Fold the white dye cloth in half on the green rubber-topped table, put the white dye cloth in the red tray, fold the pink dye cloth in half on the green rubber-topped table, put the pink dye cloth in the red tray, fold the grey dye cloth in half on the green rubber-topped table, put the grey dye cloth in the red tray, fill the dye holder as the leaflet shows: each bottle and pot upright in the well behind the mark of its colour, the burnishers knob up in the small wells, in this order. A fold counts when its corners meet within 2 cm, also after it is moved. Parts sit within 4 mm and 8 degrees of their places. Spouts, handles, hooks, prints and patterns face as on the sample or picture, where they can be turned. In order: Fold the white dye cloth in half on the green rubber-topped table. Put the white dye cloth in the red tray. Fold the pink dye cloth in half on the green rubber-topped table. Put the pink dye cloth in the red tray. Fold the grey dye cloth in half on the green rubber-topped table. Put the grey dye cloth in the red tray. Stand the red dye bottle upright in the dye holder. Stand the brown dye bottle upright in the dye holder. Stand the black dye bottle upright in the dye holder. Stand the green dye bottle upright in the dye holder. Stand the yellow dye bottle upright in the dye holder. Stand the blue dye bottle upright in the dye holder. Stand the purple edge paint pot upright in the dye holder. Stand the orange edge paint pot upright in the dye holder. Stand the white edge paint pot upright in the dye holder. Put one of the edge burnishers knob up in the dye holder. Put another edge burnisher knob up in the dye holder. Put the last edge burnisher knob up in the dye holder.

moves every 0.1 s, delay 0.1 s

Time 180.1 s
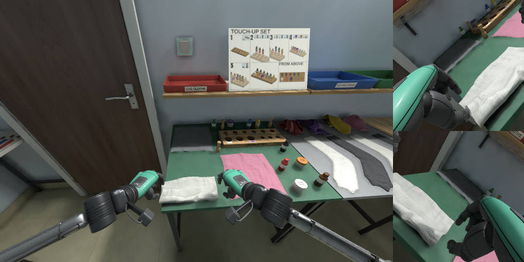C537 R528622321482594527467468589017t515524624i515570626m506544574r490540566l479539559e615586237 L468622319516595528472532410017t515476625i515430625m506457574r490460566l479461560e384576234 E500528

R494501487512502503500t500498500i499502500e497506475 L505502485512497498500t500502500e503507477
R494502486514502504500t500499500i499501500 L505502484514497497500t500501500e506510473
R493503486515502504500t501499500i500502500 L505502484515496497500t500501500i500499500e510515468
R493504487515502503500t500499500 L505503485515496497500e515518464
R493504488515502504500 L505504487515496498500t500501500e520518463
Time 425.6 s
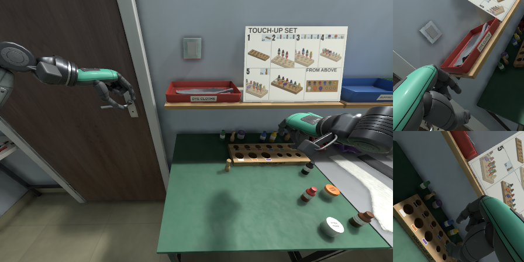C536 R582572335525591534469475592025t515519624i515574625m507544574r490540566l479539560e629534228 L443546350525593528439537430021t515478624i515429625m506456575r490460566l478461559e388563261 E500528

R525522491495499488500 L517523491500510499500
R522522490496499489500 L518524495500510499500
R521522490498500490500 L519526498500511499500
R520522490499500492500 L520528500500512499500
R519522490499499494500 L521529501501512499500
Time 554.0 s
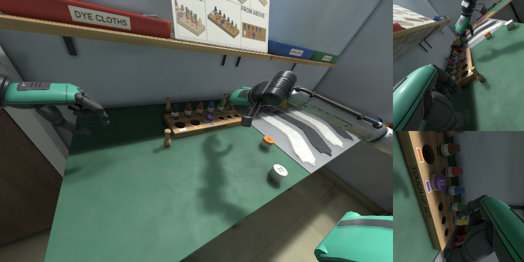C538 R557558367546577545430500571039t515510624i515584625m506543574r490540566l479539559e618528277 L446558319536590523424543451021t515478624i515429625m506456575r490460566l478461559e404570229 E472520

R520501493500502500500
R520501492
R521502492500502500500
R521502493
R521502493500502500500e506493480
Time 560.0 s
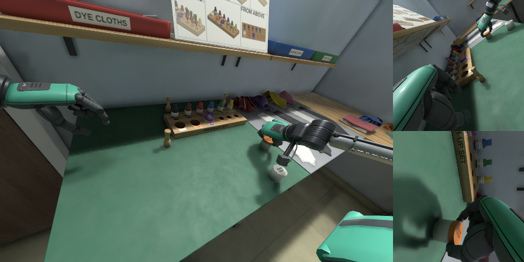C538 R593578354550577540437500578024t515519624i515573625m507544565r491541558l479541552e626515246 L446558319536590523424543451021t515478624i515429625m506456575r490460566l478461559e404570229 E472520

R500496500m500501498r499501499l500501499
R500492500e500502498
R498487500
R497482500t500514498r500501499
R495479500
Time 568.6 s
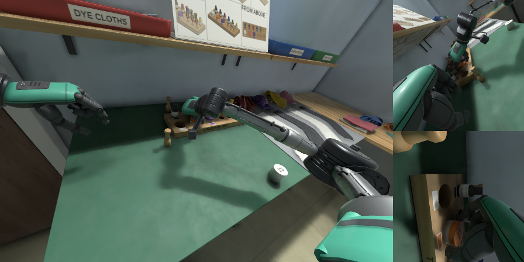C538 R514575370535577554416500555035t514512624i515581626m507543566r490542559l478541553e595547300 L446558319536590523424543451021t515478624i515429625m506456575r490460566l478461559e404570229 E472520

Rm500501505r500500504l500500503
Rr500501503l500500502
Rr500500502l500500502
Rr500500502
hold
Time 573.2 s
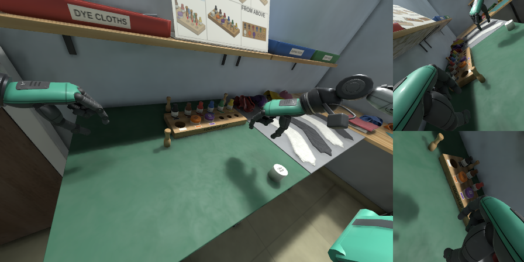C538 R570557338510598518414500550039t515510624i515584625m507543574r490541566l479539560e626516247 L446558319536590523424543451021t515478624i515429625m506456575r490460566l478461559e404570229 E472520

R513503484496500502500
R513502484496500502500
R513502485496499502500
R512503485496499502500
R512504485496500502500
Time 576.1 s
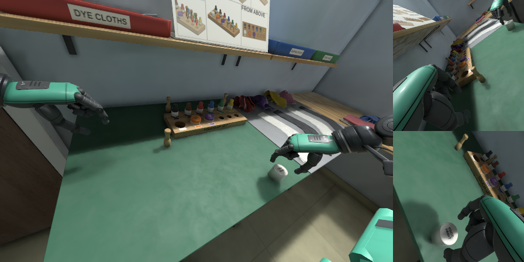C538 R586572315503600505413500549039t515510624i515584625m507543574r490541566l479539560e624518223 L446558319536590523424543451021t515478624i515429625m506456575r490460566l478461559e404570229 E472520

R500505499
R500505500500500501500
R500505500
R500505500
R500505500
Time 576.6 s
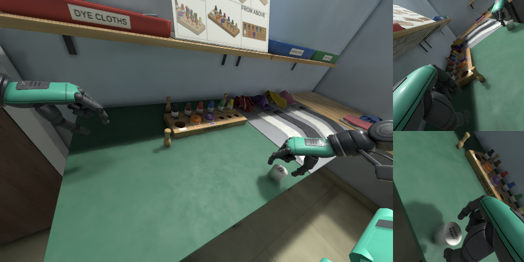C538 R586575315502600505413499549039t515510624i515584625m507543574r490541566l479539560e624519223 L446558319536590523424543451021t515478624i515429625m506456575r490460566l478461559e404570229 E472520

R500505500
R500505499
R500504499
hold
R500500500
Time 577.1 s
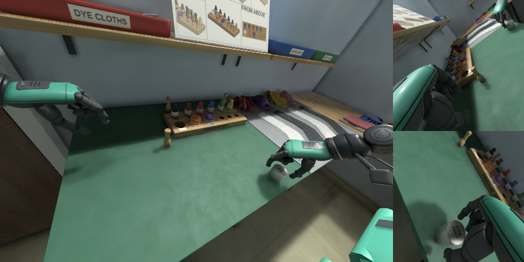C538 R586577315502600505413499549039t515510624i515584625m507543574r490541566l479539560e624519223 L446558319536590523424543451021t515478624i515429625m506456575r490460566l478461559e404570229 E472520

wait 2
Rt500505500i500495500
Rt500510500i500490500
Rt500511500i500488500
Rt500500499i500499500
Rt500504499i501495499m500500499r500500499l500500499
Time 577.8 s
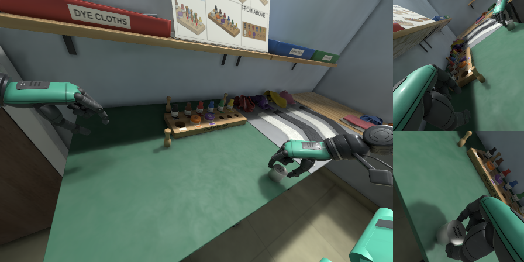C538 R586577315502600505413499549026t515518625i515575626m507543574r490541566l479539560e624519223 L446558319536590523424543451021t515478624i515429625m506456575r490460566l478461559e404570229 E472520

Rt500510498i501490498m500500497r500500497l501500497
Rt501515498i502485497
Rm500500497r500500497l501501497
Rt501514498i502486497m500500497r500500497l501501497
Rm500500497
Rm500500497r500500497l500500498
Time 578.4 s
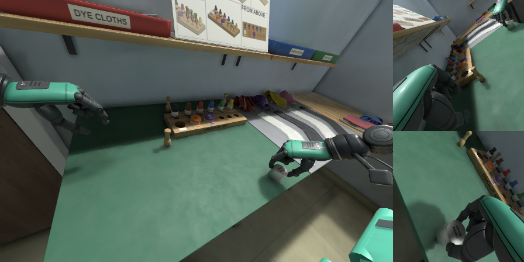C538 R586577315502600505413499549024t515519624i516573625m507544569r490540561l479540555e624519223 L446558319536590523424543451021t515478624i515429625m506456575r490460566l478461559e404570229 E472520

Rm500500497r500500497l500500498
hold
Rm500500497r500501497l500501498
hold
R500499500
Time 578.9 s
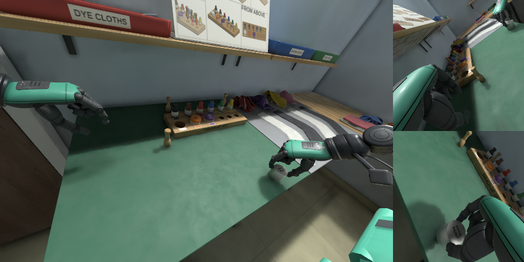C538 R586577315502600505413499549024t515519624i516573625m507544565r491541557l479540552e624519223 L446558319536590523424543451021t515478624i515429625m506456575r490460566l478461559e404570229 E472520

R500497500m500501498r499501499l500501499
R499493501
R498488501
R496484502
R495481503
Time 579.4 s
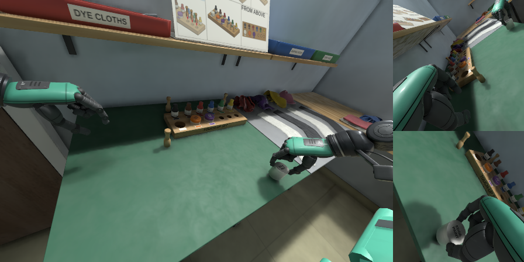C538 R585573316502600505413499549024t515519624i516573625m507545563r490542556l478541551e624519223 L446558319536590523424543451021t515478624i515429625m506456575r490460566l478461559e404570229 E472520

R493482504
R491487505
R489492506
R487494507500501500500
R485494508
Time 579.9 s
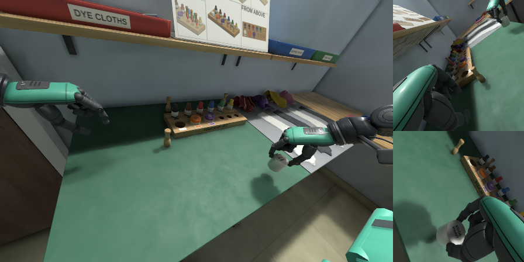C538 R581567318502600505413500549024t515519624i516573625m507545563r490542556l478541551e625518226 L446558319536590523424543451021t515478624i515429625m506456575r490460566l478461559e404570229 E472520

R484494509500501500500
R482495509500501500500
R480496510
R479496511501501500500
R478496511
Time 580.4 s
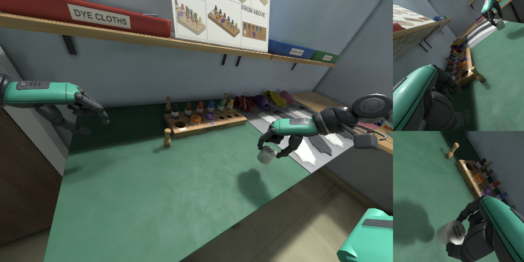C538 R571564324502600504414500550024t515519624i516573625m507545563r490542556l478541551e626516234 L446558319536590523424543451021t515478624i515429625m506456575r490460566l478461559e404570229 E472520

R477496511500501500500
R476496511500502500500
R476497512
R476497511
R476498511500501500500
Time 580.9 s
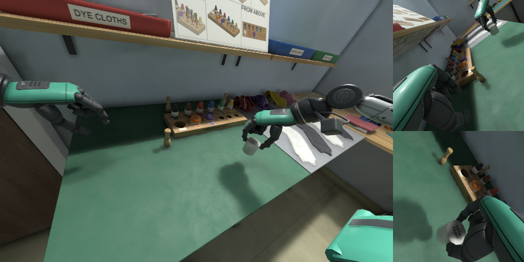C538 R558563331503600504415500552024t515519624i516573625m507545563r490542556l478541551e626516249 L446558319536590523424543451021t515478624i515429625m506456575r490460566l478461559e404570229 E472520

R476498511t502514498i501486498r500501499
R476498511500501500500
R477499510
R478499510501501500500
R479499509
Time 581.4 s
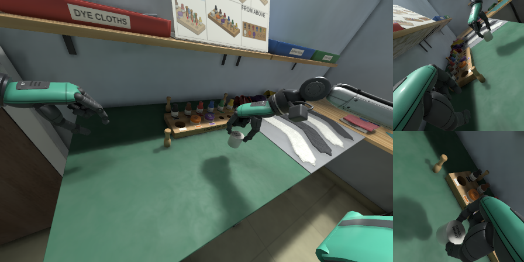C538 R545562336503600504416500554024t516520624i515573626m507545563r490543556l478541551e624520263 L446558319536590523424543451021t515478624i515429625m506456575r490460566l478461559e404570229 E472520

R479499509
R478500508
R478500507
R477499507
R477500507
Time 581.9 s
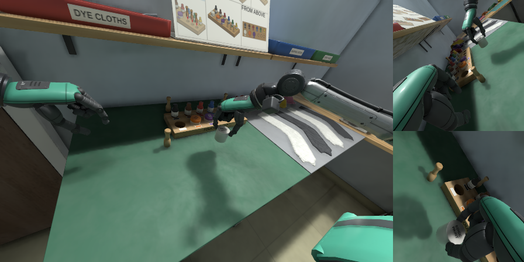C538 R534562341503600504416500554024t516520624i515573626m507545563r490543556l478541551e619527276 L446558319536590523424543451021t515478624i515429625m506456575r490460566l478461559e404570229 E472520

R477500507
R477500507
R477499506
R477500507
R478500507e483510519
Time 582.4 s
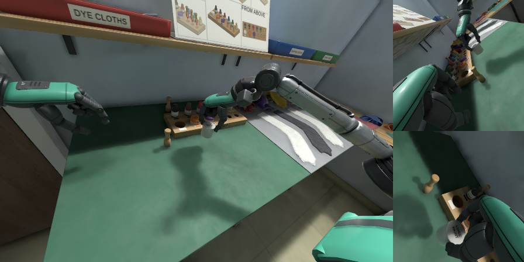C538 R523562344503600504416500554024t516520624i515573626m507545563r490543556l478541551e612534286 L446558319536590523424543451021t515478624i515429625m506456575r490460566l478461559e404570229 E472520

R478500508
R479500508
R480500509t500514497
R481500510
R482500511
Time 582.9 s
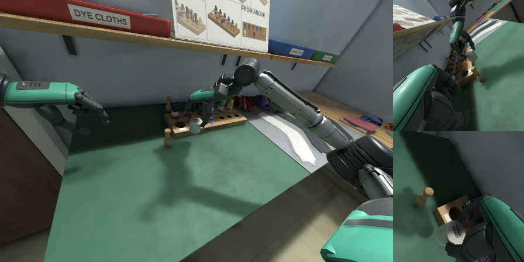C538 R511563350503600504416500554024t516520624i515573626m507545563r490543556l478541551e601541298 L446558319536590523424543451021t515478624i515429625m506456575r490460566l478461559e404570229 E472520

R483501512
R484502513
R485503514
R486504514
R488505514
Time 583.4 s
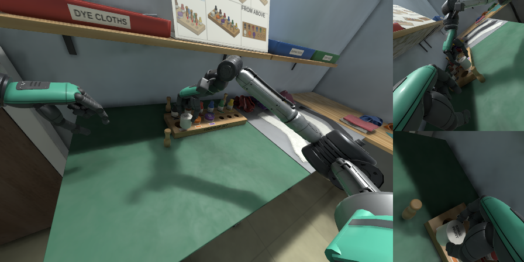C538 R502564357503600504416500554024t516520624i515573626m507545563r490543556l478541551e591544304 L446558319536590523424543451021t515478624i515429625m506456575r490460566l478461559e404570229 E472520

R491506512501500501500
R493505509
R495503506
R497501504
R498500502
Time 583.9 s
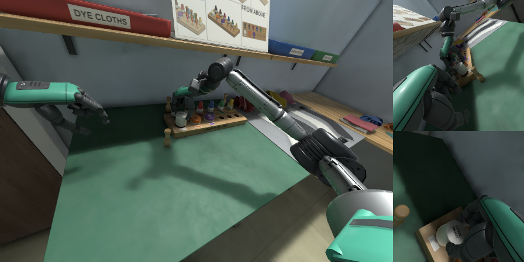C538 R499567362502600505416499554024t516520624i515573626m507545563r490543556l478541551e587545306 L446558319536590523424543451021t515478624i515429625m506456575r490460566l478461559e404570229 E472520

R499500501
hold
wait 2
Rt499513497
hold
hold
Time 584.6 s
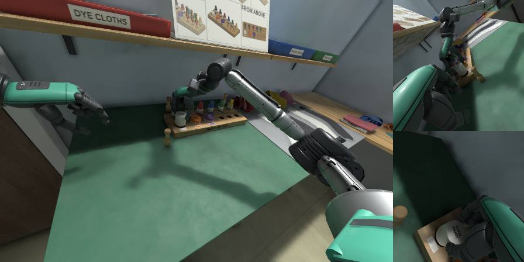C538 R498567362502600505416499554024t515520624i515573626m507545563r490543556l478541551e586545306 L446558319536590523424543451021t515478624i515429625m506456575r490460566l478461559e404570229 E472520

hold
hold
R500500500
R500502501
R500503501
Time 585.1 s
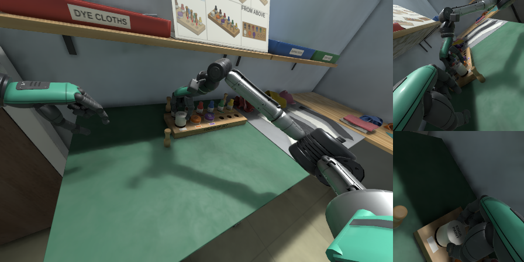C538 R498567362502600505416499554024t514519624i515573626m507545563r490543556l478541551e586545306 L446558319536590523424543451021t515478624i515429625m506456575r490460566l478461559e404570229 E472520

R500504500
R500504499
R500504499t502514498
R500504500
R500505500
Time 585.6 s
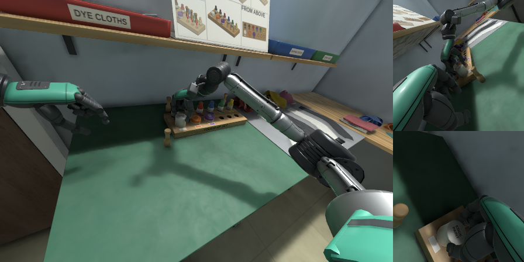C538 R498570362502600505416499554024t515520624i515573626m507545563r490543556l478541551e587546306 L446558319536590523424543451021t515478624i515429625m506456575r490460566l478461559e404570229 E472520

R500505500
R500505500
R501504500
R501504499e502498499
R500504499e502498500
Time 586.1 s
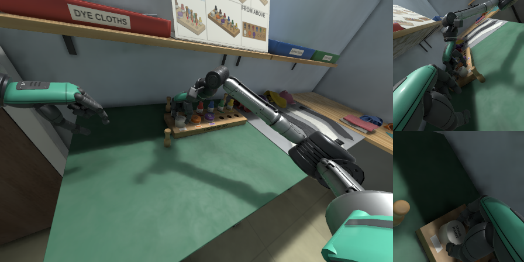C538 R499573363502600505416499554024t515520624i515573626m507545563r490543556l478541551e587547305 L446558319536590523424543451021t515478624i515429625m506456575r490460566l478461559e404570229 E472520

R500504500
R500504500
R500502500
R500501499
hold
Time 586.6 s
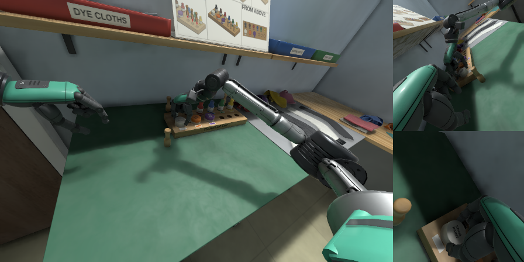C539 R494576362502600505416499554024t515520624i515573626m507545563r490543556l478541551e583548305 L442559318536590523424543451021t515478624i515429625m506456575r490460566l478461559e400571228 E472520

R500501500
hold
R500499500
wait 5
Rt500512498i501488498
Rt500505499i500495499
R501500499t500499500i500501500
Rt500499500
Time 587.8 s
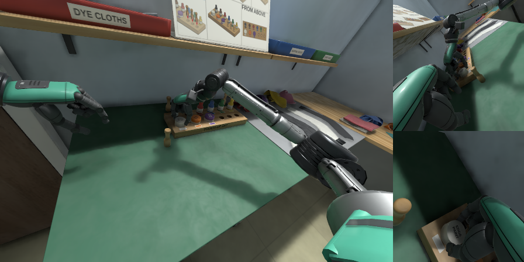C539 R494576362502600505416499554025t515519624i515574626m507545563r490543556l478541551e583548305 L442559318536590523424543450021t515478624i515429625m506456575r490460566l478461559e400572229 E472520

R500500500t500498500i500501500
Rt500498500i500502500
Rt500495500i500505500m500500501r500500501
Rt500493500i500507500m500499505r500497503l501498503
Rt500495500m500499506r500498506l500498505
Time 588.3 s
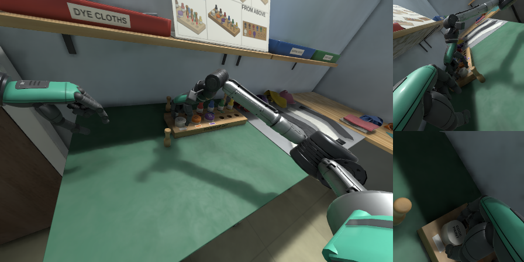C539 R494576362502600505416499554033t515514624i515580626m507544564r490542557l479541552e583548305 L442559318536590523424543450021t515478624i515429625m506456575r490460566l478461559e400572229 E472520

Rm500500506r500499504l500499504
Rm500500506r500500506l500500502
Rm500500505l500500502
Rm500500504r500500504
Rr500500502
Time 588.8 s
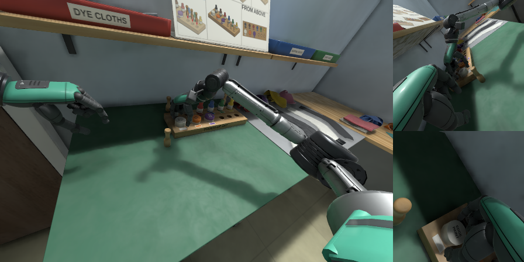C539 R494576362502600505416499554037t515511624i515583626m507544573r490540565l478539557e583548305 L442559318536590523424543450021t515478624i515429625m506456575r490460566l478461559e400572229 E472520

Rl501500502
Rr500500501
R500498499
R500496499l500500501
R500492500
R500488500
R500484500
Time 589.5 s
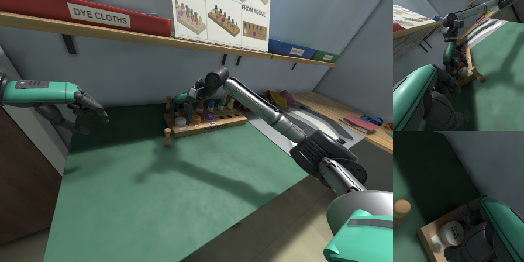C539 R494574362502600505416499554037t515511624i515583626m507544574r490540566l479539559e583548305 L442559318536590523424543450021t515478624i515429625m506456575r490460566l478461559e400572229 E472520

R500481500
R500482500
R500485499t500502500i500499500
R499488497t500503500i500497500
R498490495t500501500i500499500
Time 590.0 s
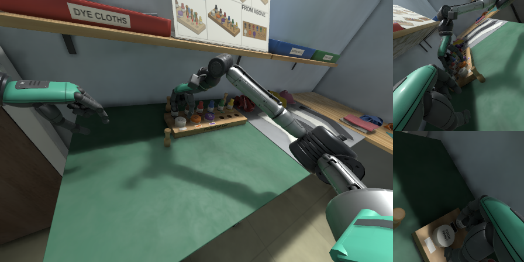C539 R494565362502600505416499554035t515512624i515582626m507544574r490540566l478539559e581545307 L442559318536590523424543450021t515478624i515429625m506456575r490460566l478461559e400572229 E472520

R497491491t500501500i500499500
R495492486t500506500i500494500m500500499r500500499
R494493483t500503500i500496500m499500500r499500500
R493493480499501500500t500504500i500496500r500500499
R493494479t500499500i500498500m500500501r500500501
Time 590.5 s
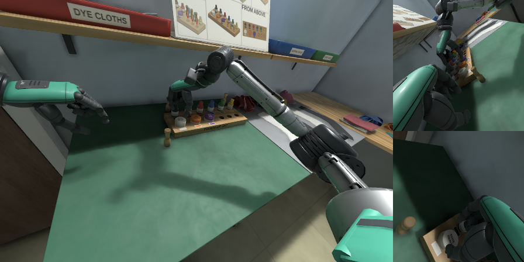C539 R491561355502600505416499555029t515516624i515577626m506544574r490540566l478539559e581544307 L442559318536590523424543450021t515478624i515429625m506456575r490460566l478461559e400572229 E472520

R492496479t500501500i500496500r501500500
R492498480t500506500i501492499m500500499r500500499l500500499
R493499482t500503500i500498500m500500501r499500500l500500501
R494502484t500502500i500501500m500500501r499500500
R495505484m500500501r500500501
